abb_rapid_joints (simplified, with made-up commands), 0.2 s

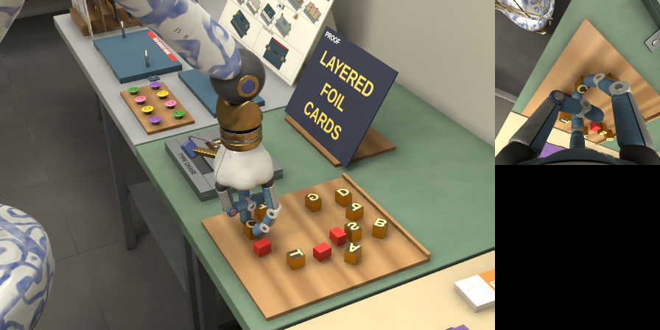R joints 35 32 7 110 -5 38 -9, 439 -220 28, 0 0 -100, 96 -28 0, 29, tips 0 29 103, 17 9 146, -17 9 147. Torso joints 540. Base. Camera -186 -798 689, 62 56 -54, 65 -76 -4
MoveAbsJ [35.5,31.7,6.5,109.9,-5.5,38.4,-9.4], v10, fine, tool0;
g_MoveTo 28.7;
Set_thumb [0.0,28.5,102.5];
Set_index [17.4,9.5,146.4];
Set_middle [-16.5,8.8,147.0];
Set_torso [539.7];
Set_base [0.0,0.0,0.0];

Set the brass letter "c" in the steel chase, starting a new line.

MoveAbsJ [35.5,31.3,6.6,109.9,-5.4,38.9,-9.5], v20, fine, tool0;
g_MoveTo 14.3;
Set_thumb [0.0,28.0,102.4];
Set_index [11.0,8.6,144.0];
Set_middle [-9.9,8.8,144.2];
